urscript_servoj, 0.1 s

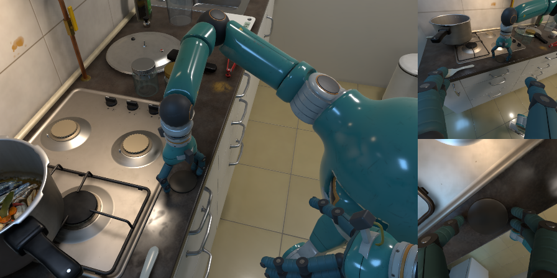R joints 129 95 -98 121 -75 81 39, 434 -303 16, 0 0 -100, -98 -20 0, 80, tips 0 -49 146, 12 48 146, -12 48 146. L joints 84 55 -1 137 -87 82 -66, 391 46 237, 34 -82 -46, -93 -37 -3, 126, tips 0 75 145, 12 -74 147, -12 -74 147. Torso joints 382. Camera 648 217 743, -34 -60 -72, -87 49 0
servoj([2.2554, 1.6576, -1.7048, 2.1036, -1.3044, 1.4216, 0.6727]) # right
rq_move(93) # right
set_thumb([0.000, -0.049, 0.146]) # right
set_index([0.012, 0.048, 0.146]) # right
set_middle([-0.012, 0.048, 0.146]) # right
servoj([1.4660, 0.9664, -0.0122, 2.3900, -1.5254, 1.4352, -1.1555]) # left
rq_move(0) # left
set_thumb([0.000, 0.075, 0.145]) # left
set_index([0.012, -0.074, 0.147]) # left
set_middle([-0.012, -0.074, 0.147]) # left
set_torso([0.382])

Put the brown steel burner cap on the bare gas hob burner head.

servoj([2.2421, 1.6560, -1.7093, 2.1062, -1.3154, 1.4061, 0.6737]) # right
set_thumb([0.000, -0.049, 0.145]) # right
set_index([0.012, 0.048, 0.147]) # right
set_middle([-0.012, 0.048, 0.147]) # right
servoj([1.4670, 0.9653, -0.0148, 2.3879, -1.5271, 1.4350, -1.1567]) # left
